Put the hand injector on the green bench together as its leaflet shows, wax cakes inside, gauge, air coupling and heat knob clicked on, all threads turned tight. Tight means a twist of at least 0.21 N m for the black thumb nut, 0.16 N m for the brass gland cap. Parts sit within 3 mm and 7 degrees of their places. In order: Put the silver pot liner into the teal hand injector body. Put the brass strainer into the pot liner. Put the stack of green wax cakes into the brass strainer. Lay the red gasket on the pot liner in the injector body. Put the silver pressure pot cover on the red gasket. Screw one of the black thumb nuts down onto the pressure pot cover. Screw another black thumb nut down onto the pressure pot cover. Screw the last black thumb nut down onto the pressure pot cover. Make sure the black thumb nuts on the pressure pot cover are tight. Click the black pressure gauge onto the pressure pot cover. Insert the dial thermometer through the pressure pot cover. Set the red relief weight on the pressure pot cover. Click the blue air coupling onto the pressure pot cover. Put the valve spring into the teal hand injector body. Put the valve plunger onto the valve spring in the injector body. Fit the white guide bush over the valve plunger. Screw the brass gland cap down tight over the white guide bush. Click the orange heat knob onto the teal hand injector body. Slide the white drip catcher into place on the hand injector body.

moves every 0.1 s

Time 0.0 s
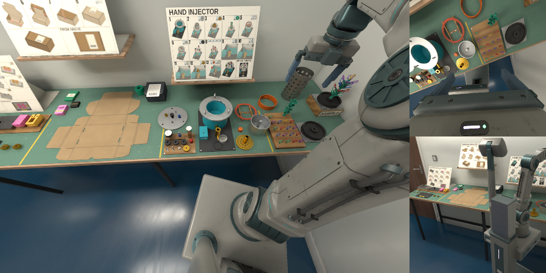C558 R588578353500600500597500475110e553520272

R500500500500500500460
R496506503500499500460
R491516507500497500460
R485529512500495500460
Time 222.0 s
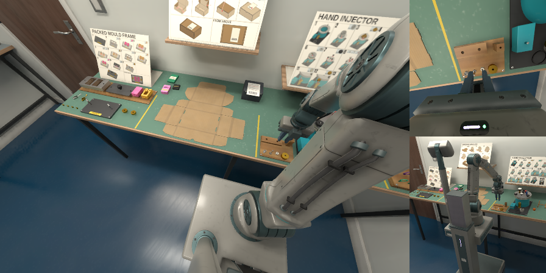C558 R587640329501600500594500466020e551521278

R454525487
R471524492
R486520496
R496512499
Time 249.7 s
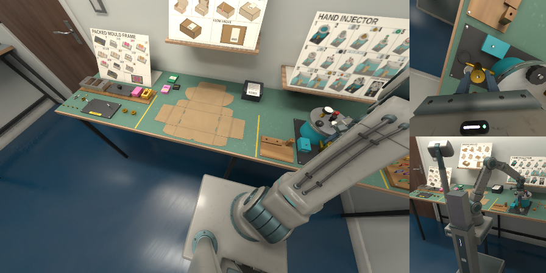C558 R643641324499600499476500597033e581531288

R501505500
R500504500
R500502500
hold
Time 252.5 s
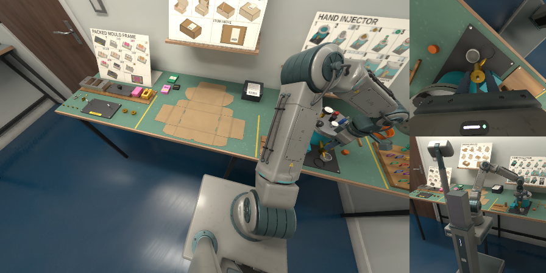C558 R644642324500600500408500462033e562550325

R500503500500557500500e493523521
R500503500500557500500
R500503500500557500500
R500503500499557500500e496524517
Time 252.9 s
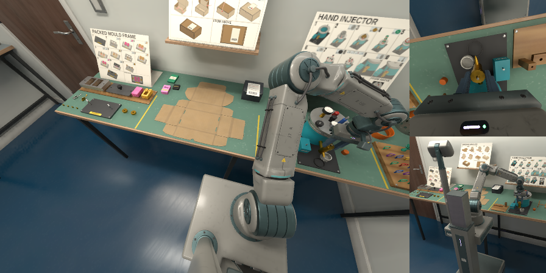C558 R644642324500600500410500543033e559558333

R500503500499557500500
R500503500500557500500e497524515
R500503500500557500500
R500503500500557500500e498523513
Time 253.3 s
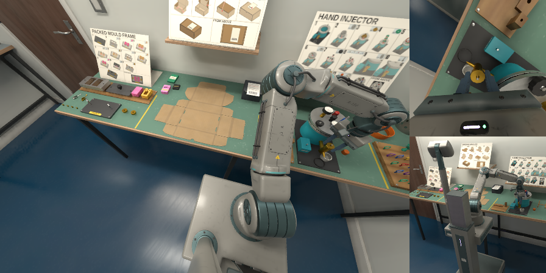C558 R644642324500600500471500596033e558567339

R500503500500553500500
R500503500499533500500
R500503500499513500500
hold
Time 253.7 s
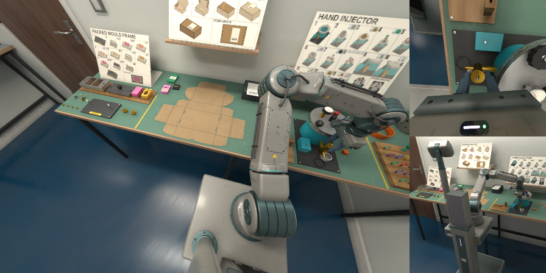C558 R644642324500600499511501599033e558572342

hold
R500500500500500500500
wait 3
R500500500500500500510
R500500500500500500505
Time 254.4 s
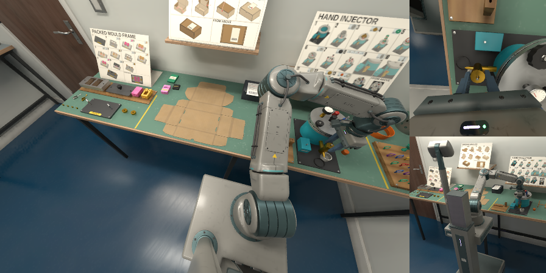C558 R644642324501600499511501599043e557572342

hold
hold
R500500500500498500500
R500501500500482501500
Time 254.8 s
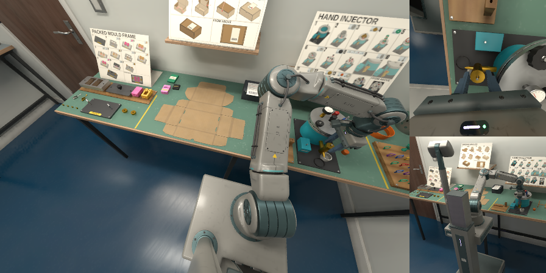C558 R644642324500600499507501600038e557572342

R500503500500462501500
R500502500500450500500e501483491
R499500500500446500500
R499500500500446500500e502481488
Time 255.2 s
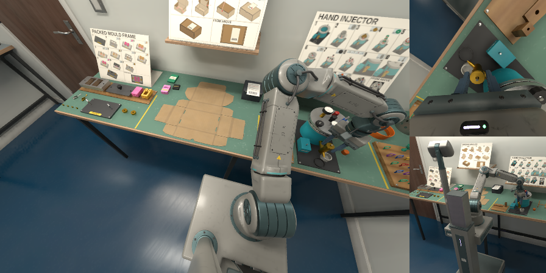C558 R643643324500600499439501579038e558565338

R501500500501447500500
R500500500501447500500e504481487
R500499500500446500500
R500499500500446500500
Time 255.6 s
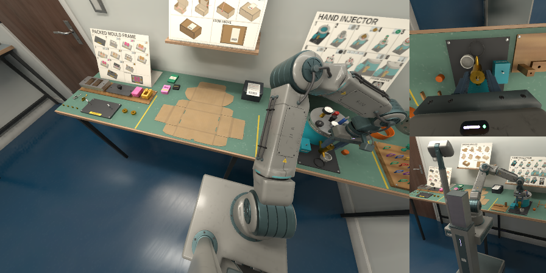C558 R643643324500600499401500512038e560557332

R500499500500446500500
R500500500500447500500e506483483
R500500500500447500500
R500500500500447500500
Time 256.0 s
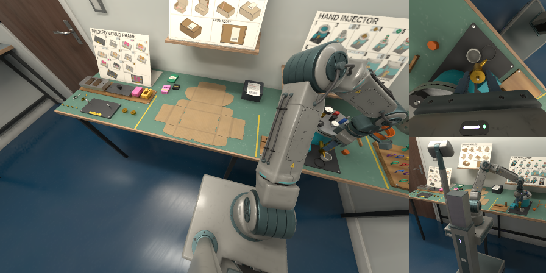C558 R643643324500600499422500438038e562549324

R500499500500447500500e508484482
R500499500500446500500
R500500500500446500500
R500500499500447500500e509488483
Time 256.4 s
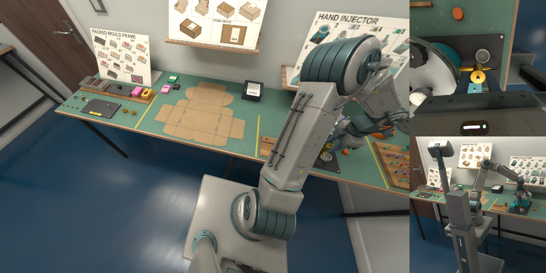C558 R643643324500600499489499401038e566542316

R500500500500447501500
R500500501500447501500
R500499500500447500500
R500499500500446500500
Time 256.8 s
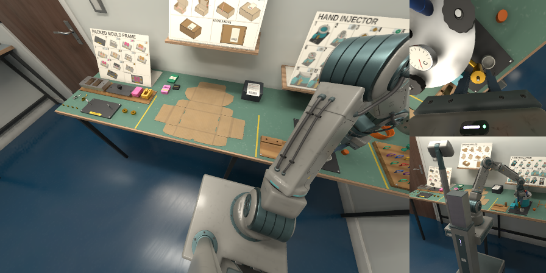C558 R643643324500600499563499422038e570538309

R500499500500446500500e507493485
R501500500500447500500
R500500500500447500500
R500499500500447500500
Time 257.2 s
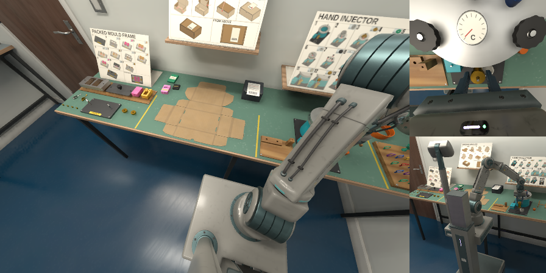C558 R644643324500600499600500490038e574535302

R500499499500447500500
R499500500500446500500
R500500500500446500500e507497489
R500500500500447500500
